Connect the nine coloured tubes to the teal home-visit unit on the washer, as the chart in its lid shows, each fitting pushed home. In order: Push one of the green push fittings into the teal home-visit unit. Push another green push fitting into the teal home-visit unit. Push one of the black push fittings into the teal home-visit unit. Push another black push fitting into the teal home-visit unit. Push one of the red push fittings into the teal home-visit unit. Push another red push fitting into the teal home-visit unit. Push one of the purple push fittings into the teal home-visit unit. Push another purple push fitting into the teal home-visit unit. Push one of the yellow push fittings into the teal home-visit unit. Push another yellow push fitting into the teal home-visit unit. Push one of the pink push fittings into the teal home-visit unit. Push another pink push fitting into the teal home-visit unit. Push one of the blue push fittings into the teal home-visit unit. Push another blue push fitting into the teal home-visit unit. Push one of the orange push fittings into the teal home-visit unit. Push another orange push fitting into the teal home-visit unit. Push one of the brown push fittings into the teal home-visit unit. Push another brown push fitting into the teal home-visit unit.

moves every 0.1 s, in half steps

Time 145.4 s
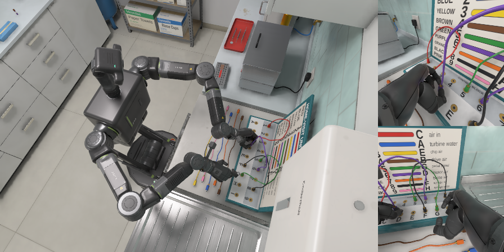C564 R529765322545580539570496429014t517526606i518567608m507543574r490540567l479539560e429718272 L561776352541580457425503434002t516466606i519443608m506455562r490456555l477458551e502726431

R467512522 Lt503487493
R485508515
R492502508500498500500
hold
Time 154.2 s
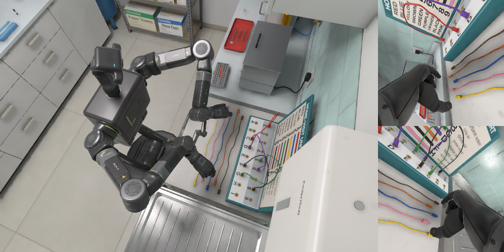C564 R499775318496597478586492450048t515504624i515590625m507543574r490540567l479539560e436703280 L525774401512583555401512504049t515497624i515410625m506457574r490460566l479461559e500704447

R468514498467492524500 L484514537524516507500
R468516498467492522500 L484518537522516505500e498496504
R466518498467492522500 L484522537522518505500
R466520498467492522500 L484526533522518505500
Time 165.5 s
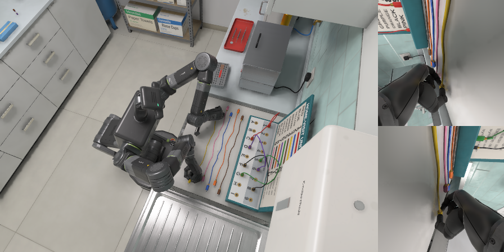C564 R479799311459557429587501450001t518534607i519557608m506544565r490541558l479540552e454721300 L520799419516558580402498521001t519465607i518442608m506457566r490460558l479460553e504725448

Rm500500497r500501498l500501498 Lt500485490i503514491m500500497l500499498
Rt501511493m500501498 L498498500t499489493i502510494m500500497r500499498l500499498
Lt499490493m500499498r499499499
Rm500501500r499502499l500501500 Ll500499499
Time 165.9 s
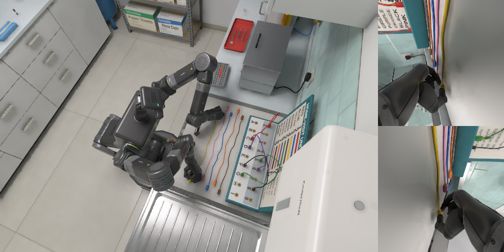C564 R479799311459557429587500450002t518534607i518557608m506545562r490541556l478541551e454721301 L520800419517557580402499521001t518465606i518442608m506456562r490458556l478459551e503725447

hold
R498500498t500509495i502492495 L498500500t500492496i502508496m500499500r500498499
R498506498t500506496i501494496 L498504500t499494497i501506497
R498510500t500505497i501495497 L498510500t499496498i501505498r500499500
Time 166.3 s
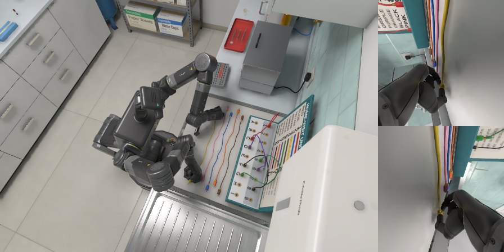C564 R479800311459557429587500450002t517534606i518558608m506545563r490543556l478542551e454721301 L520800419517557580402500521002t517465606i518442608m506455562r490457555l478458550e504725447

R498512500t500504498i501496498 L498514500
R500514500 L500514500t501496498
R500512500 L500514500
R500514500
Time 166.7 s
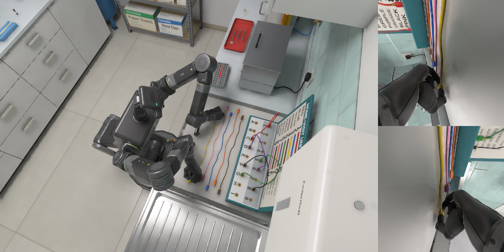C564 R479800311460557429587499450002t516534606i519558608m506545563r490543556l478542551e455722301 L520800419517557580402501520002t516465606i518442608m506455562r490457556l478458550e504726446

L500516500
hold
Li501505498
Lt502497499
Rt502504498i501494497m500500501r500500501 Lt502496499m500500501r500500501l501500501
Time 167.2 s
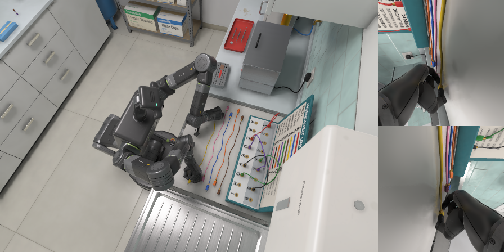C564 R479801311460557429587499450002t516534606i518558608m506545563r490543556l478542551e456722301 L520801419517558580402501520002t516466605i518442607m506455562r490457556l478458550e504726446

Rt503512494i503487493m500500502r500499502l501499502 Lt503488495i503512494m500501503r500501502l501501502
Rt504520488i505480487 Lt504480489i504519488
Rt504524485i505477484l501500500 Lt504477485i504523484m500500501
Rm500500499r500501499l500500499 Lt503477484i502522484m500499499r500499499l500500499
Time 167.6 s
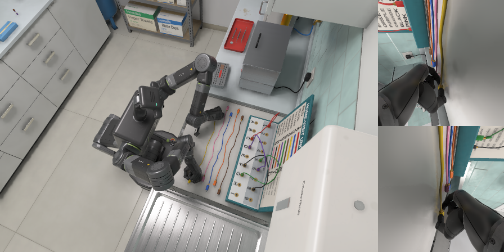C564 R479801311460557429587499450002t516535606i518558607m506545564r490542558l479541552e456722301 L520801419517558580402501520002t516465606i519442607m506455565r490458558l479459552e504726447

R500508500t505524484 L500510500t505476484m500499498
R500500500r500501498l500500499 L500502500i505523484
R502488500504500500500m500500499 L502490500498500502500r500500499
R506472500508500494500e473478487 L506474498492498500500
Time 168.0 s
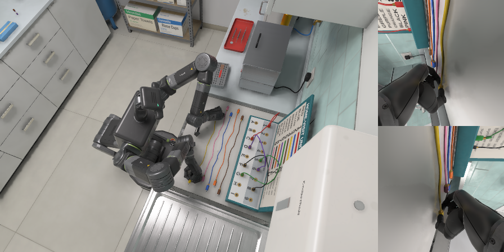C564 R480800311460559430587500450002t517534607i519557608m506545563r490543556l478541551e455722300 L521800419517559579402500520002t516465607i519442608m506455563r490457556l478459551e504726448

R510454499517502487500e455470472 L508454498480496501500i505522483l500499500
R510442499525504481500t503520487i504481487m500501499r500501499l500501499 L508442498468494500500t504480487i504519487m500500499r500499499l500499499
R514440499531506476500t502516490i503485490m500501498r500501498 L512440497460494500500t503484490i503515490m500499498r499499498
R518444499533504474500t502511493i502488493 L518442495458494500500t502488493i502512493
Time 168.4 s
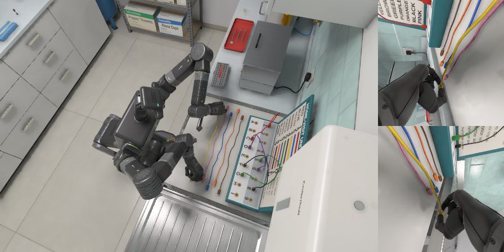C564 R483789311468576443585497448002t517534607i518557608m506546561r490544555l478542550e443716292 L523789417514576564401504516002t516465607i518442608m506454562r490456555l478458550e498723461

R524450499533504474500m500499500r499500500 L522448493460494502500e472506572
R526452501531504474500r500500501 L524452493460494502500m500501501r500500501e473508561
R528454503533506474500 L524454493460494500500
R528456505533506474500 L522456493460494500500e489528553
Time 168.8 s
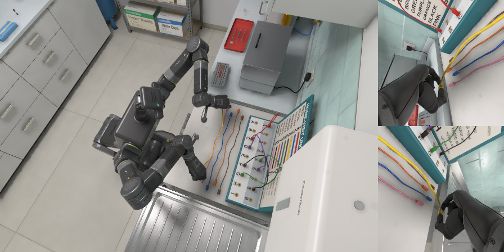C564 R489780312481591463582494444002t518534606i518557608m506545562r490544555l478542550e433716283 L528780415511591541401507510002t516465607i518442608m506455562r490456556l478458550e493725475

R528460507533504474500 L522462491460494500500e500544546
R530464508531504474500 L523466489458492500500
R533468510531504474500e486528467 L523468485458492500500
R533470512533504474500e494536466 L521468483460494500500e501536528
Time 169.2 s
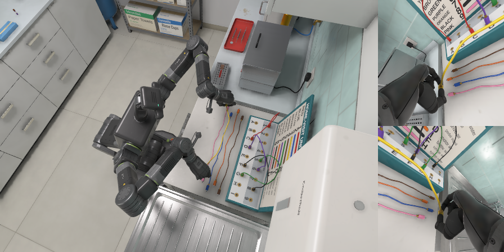C564 R497773315497599484580493440002t518534606i519557608m506545562r490544555l478542550e428719277 L533773411509599513400508503002t516465606i518442608m506455562r490456556l478458550e492732484

R533476514533504474500 L519474481460494500500e505538524
R533478516533504474500 L517478479458494500500
R533480520533504474500 L515480477458494500500
R531484522533506474500 L511484473460494500500
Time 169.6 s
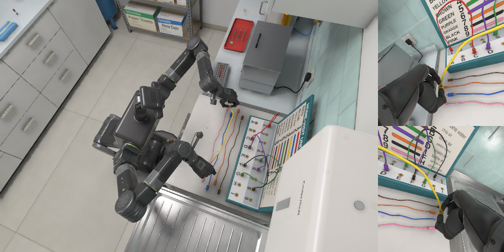C564 R504769320515599507577493436001t518534606i519557608m506545562r490544555l478542550e427724272 L536769406508599485400508496002t516465606i518442608m506455562r490456556l478458550e492739488

R531488524533506474500 L508486468460494500500
R531490526533504474500 L506488466458492500500
R532494530533504474500 L510492459458492500500
R532496530533504474500 L518494455460494500500
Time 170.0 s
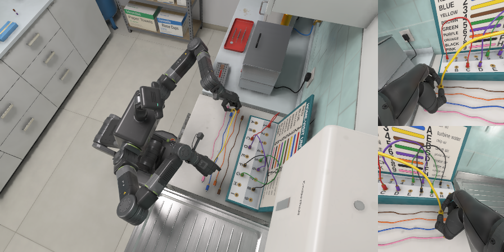C564 R512767327532590528573495432001t518534606i519557608m506545562r490544555l478542550e427729269 L539767397510590458401506489002t516465606i518442608m506455562r490456556l478458550e492743491

R533496528529504477500t500511494m500500501l501499501 L539494444462496500500e517508483
R533496524525504479500t500512493i502488492 L559494437468496500500t503486492i503514491l501500501e526500469
R535498522517502487500t500511494i502489493 L577498430478496499500t503487493i503513492e539492446
R537498518508500494500 L586500426t503485491i504515490
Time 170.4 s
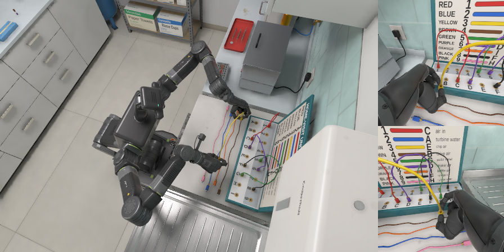C564 R520766332543581540571497430001t516535606i520557608m506545563r490544556l478541551e431733268 L552766384511581442401503486002t517466607i518443608m506455562r490456556l478458551e497743485

R535498516t502511495 L588508425t503482489i504517488
R533500514 L586518426t503480487i504519486
R529498513 L582526428t503478485i505521484e544502412
R526500509 L577530430t504476483i505523482e538502412
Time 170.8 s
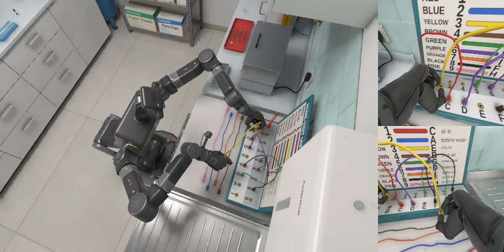C564 R527766335543581540571497430001t516535606i518557608m506545563r490544556l478541551e436732272 L569770369510581442401502486002t516465606i519443608m506455562r490456556l478458551e507742468

R520500507 L565530441
R514500503 L554528449
R510500503 L540526464t505474482i505524482
R508500502 L529520473t505475483i505523483
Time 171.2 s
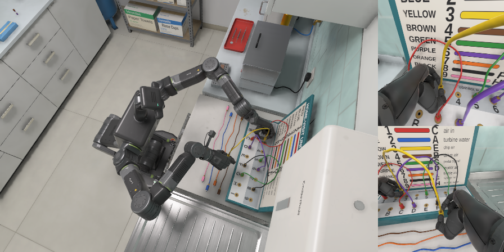C564 R530767336543581540571497430002t516534606i518557608m506545563r490544556l478541551e439732274 L580776360511581442401503486002t516465607i519443609m506455562r490456556l478458551e512745455

R504498502 L515512483t504479486i504520486m500500499r500500499l500500499
L504502494t503482490i503517489m500499498r500500498
L498496500t503486493i503514492m500499499
hold
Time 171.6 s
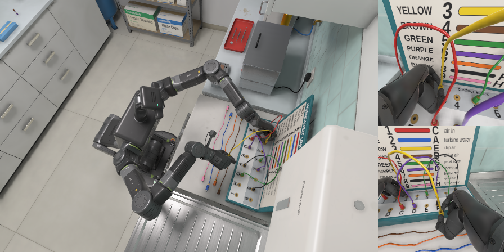C564 R531767336543581540571497430002t516534606i519557608m506545563r490544556l478541551e440732274 L581777358511581442401503486002t516465607i518443609m506454561r490456555l478458550e513746452

Lm500501501r500500501
hold
hold
hold
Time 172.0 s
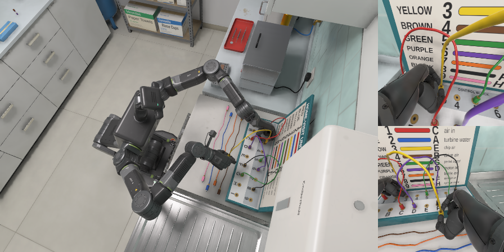C564 R531767336543581540571497430002t516534606i519557608m506545563r490544556l478541551e440732274 L581777358511581442401503486002t516466607i518443609m506455562r490456556l478458550e513746452

hold
L498502502496500498500
L498510502492500498500
L498516504
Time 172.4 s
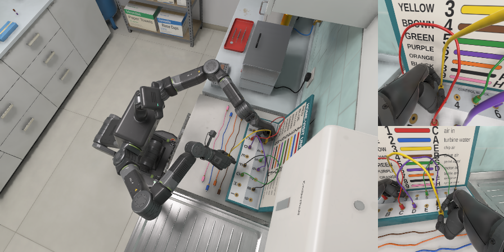C564 R531767336543581540571497430002t516534606i519557608m506545563r490544556l478541551e440732274 L581779358512579439401503486002t516466607i518443609m506455562r490456556l478458550e513747454

L498516502
L498512500
L498510498
L498508500
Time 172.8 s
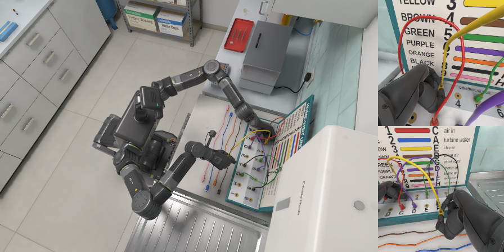C564 R531767336543581540571497430002t516534606i519557608m506545563r490544556l478541551e440732274 L582781358512578439401504485002t516466607i518443609m506455562r490456556l478458550e513749454

L498510500t503485491i503514491m500500501l500500501
L498512500t503482489i504517489
L498512500t503480487i504519487
L498512500t503477486i505521485
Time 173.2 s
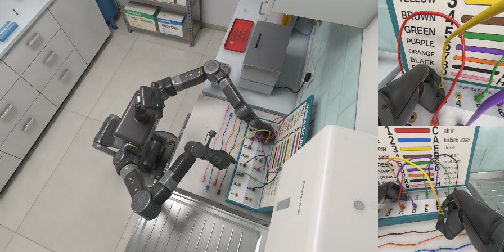C564 R531767336543581540571497430002t516534606i519557608m506545563r490544556l478541551e440732274 L581782359512578439401504486002t517466607i519443609m506455563r490456556l477458551e513749455

L498512498t503475484i505523483
L498512498t504473482i506524481l501500500
hold
hold
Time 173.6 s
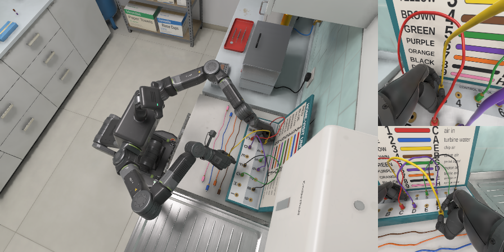C564 R531767336543581540571497430002t516534606i519557608m506545563r490544556l478541551e440732274 L581782358512578439401504486002t517466607i518443609m506455563r490456556l478458551e514750455

hold
L498516500e500498498
L498520500e502504498
Re498496502 L498524500e502508498
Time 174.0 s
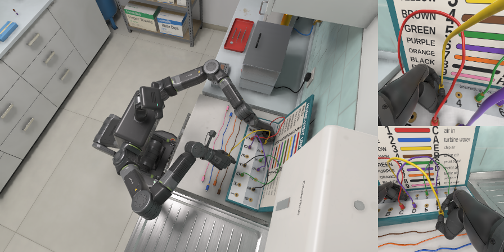C564 R531767336543581540571497430002t516534606i519557608m506545563r490544556l478541551e440733274 L582783359512578438401504485002t518466607i518443608m506455563r490456556l478458551e513749455

L498528500
L498530498
L498532496
hold
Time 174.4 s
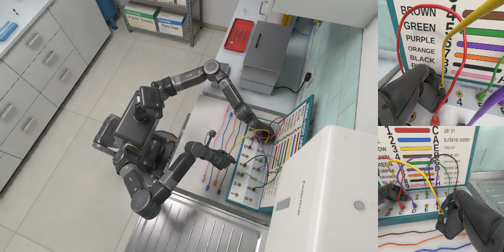C564 R531767336543581540571497430002t516534606i519557608m506545563r490544556l478541551e440732274 L582784359512578438401504485002t520466607i518443608m506455563r490456556l478458551e514750455

L498524496
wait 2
L498518498t501485492i503514492
L498510500t500500501i500501500
L498508500t500501500i500499500
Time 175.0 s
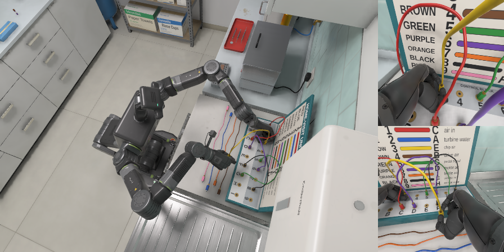C564 R531767336543581540571497430002t516534606i519557608m506545563r490544556l478541551e440732274 L582785359512578439401504486003t520466607i518443608m506455563r490456556l478458551e514750455

R500496502500502500500 L498504500t500502500i500498500
R504498510500514498500 Lt500502500i500497500
R513500517500526498500 L494492502t500503501i500497500
R519504521500536500500 L494492502t499503500i499497500
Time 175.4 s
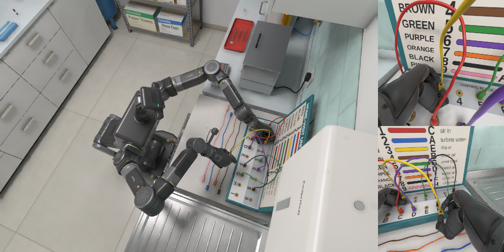C564 R533767337548580535562496422002t516534606i519557608m506545563r490544556l478541551e443730278 L581785359512578439401503486008t520470608i518439608m506455563r490456556l478458551e514750455

R521506519500538502500 L496490502t498501499i499497500m500501505r500500503l500501501
R521508515500540500500 L498480500t498499499m500502507r500502506l501502505
R521508513500540500500 L496468502m500502507r500504505l500502504
R521508511500542500500 L489454511m500500506r500502505l501502506
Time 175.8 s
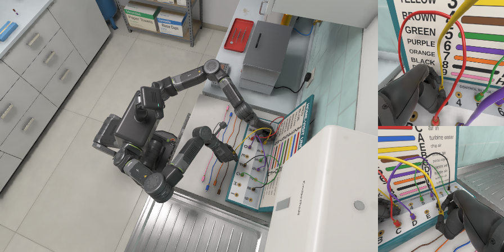C564 R538769340556580521538497408002t516534606i519557608m506545563r490544556l478541551e452727290 L581781359512578439401503486008t518470607i518437608m506457570r490460562l478460555e513749455

R525510511500540500500 L479446523m500499504r500500502e489476519
R537514510500534500500t503511494i502488492 L464444540m500500502r500500502l501500504e482474541
R551520509500526500500 L447452555m500500502r500500502l500500502e475482559
R558524503498514500500e539522552 L433460567e468488576
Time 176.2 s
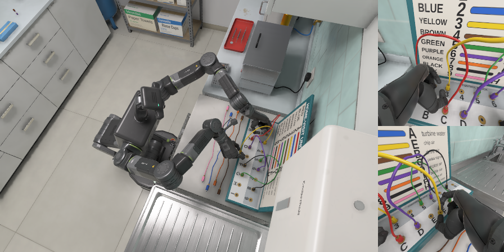C564 R547772342559581508517497402001t517534606i525555608m506545563r490544556l478541551e461728303 L573770368512578439401504485008t518469607i518437608m507457574r490459565l479461559e509744463

R558526497 L424466572502502500500t500503500i500497500r500500502e462494582
R548518494500502498500t503514493i495488492 L421468566502504502500t499505500i499495500e462496574
R534516492t504516491i496486490 L423476558504508502500e463504566
R518508493t503517491i497486491 L428488544506508502500e469504552
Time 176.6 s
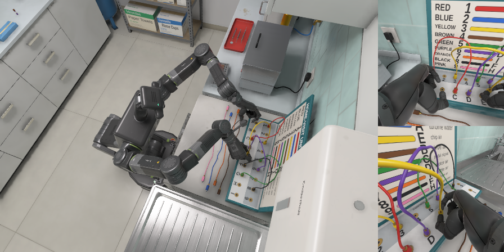C564 R556776341559581507516497401001t517534606i520557608m506545563r490544556l478541551e466732309 L558765382510579440401504488015t517474607i517432608m507457574r490460566l478461560e501743479

R506504496t502513493i499488493m500501499l500501500 L435500531506506502500
L449504515504504502500
Ri501487492 L462510504
Rm500500501 L478508497
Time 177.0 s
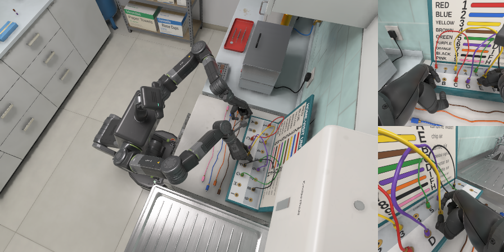C564 R557777341559580507516497401002t516535606i520557609m506546562r490544556l478542551e466733309 L549767385508580441401503490015t517474607i517432608m507457574r490460566l478461560e498744485

hold
hold
hold
hold
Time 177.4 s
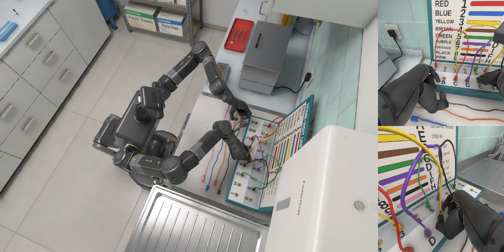C564 R557777341559580507516497401002t516534607i518557609m506546563r490544556l478542551e466733310 L548767385508581441401503490015t517474607i517432608m507457574r490460566l478461560e497744485

hold
hold
R496498498
hold
L496498498
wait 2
R496504498500500498500 L498496498
R496512498500500496500
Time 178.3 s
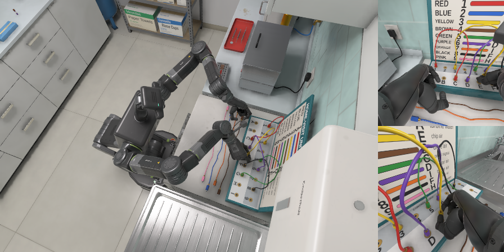C564 R557777341559580507516497401002t516534607i518557609m506546563r490544556l478542551e466733309 L548767385508581441401503490015t517474607i517432608m507457574r490460566l478461560e497744485

R496518498500500496500
R496518498
R496514498
R498510498
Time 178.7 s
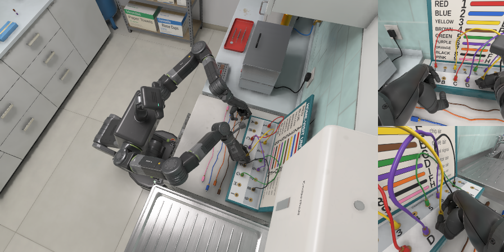C564 R556781341561579507516496401002t516534607i518557609m506546563r490544556l478542551e467734308 L548767384508581441401503490015t517474607i517432608m507457574r490460566l478461560e498744485

R498508498
R498508500
R498508500
R498510500t502516491i503485490
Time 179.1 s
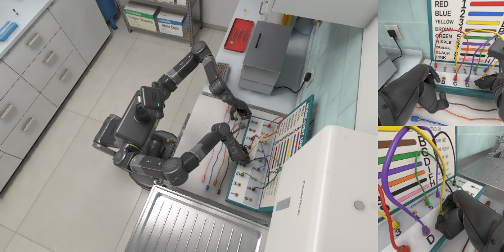C564 R557782340561579506516496401002t517534607i518557609m506546563r490544556l478542551e467735308 L548767384508581441401503491015t517474607i517432608m507457574r490460566l478461560e498744485

R498510500t503519489i504482488
Rt503521487i504480486
R498508500t503523485i504479484
Rt504525483i505477482
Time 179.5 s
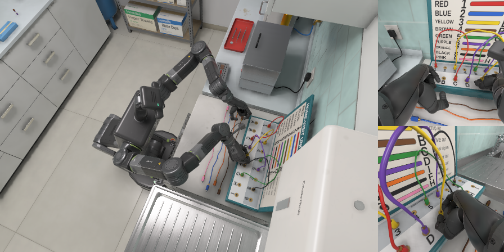C564 R556783340561579506516496401002t517534606i519557608m506546563r490544556l478542551e467735308 L548767384508581441401503490015t517474607i517432608m507457574r490460566l478461560e498744485

Rt504526482i505476481
hold
hold
R500506500499500514500
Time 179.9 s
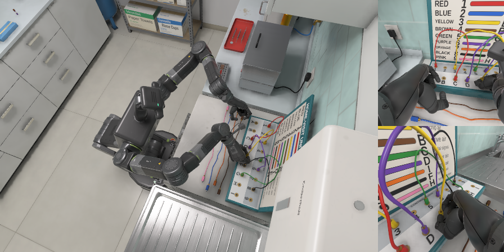C564 R556783341561579506516496401002t518534607i519557608m506546563r490544556l478542551e467735308 L548767384508581441401503490015t517474607i517432608m507457574r490460566l478461560e498744485

R500506500495500528500
R500504502494500536500
R498504502494498536500e520518537
R496504502494498536500e522528535
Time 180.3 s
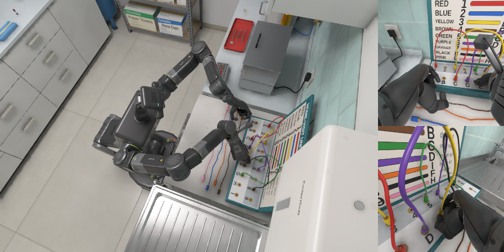C564 R556783340543590503517496401002t519534607i519557608m506546563r490544556l478542551e470737314 L548767384508581441401503490015t517474607i517432608m507457574r490460566l478461560e498744485

R494504500496500534500e524536537
R494510500497500524500
R494516500e513524511
R492520500e510524499
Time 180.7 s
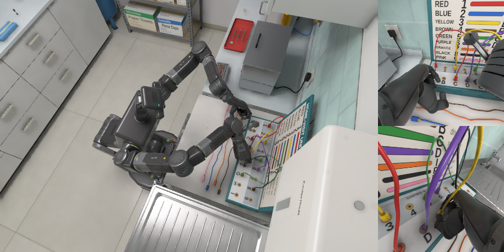C564 R556783340528596501517496402002t520534607i519557608m506546563r490544556l478542551e473741319 L548767385508581441401503490015t517474607i517432608m507457574r490460566l478461560e498744485

R494524500e510528496
R498526500e510528497
R500528502e510526501
R500524502
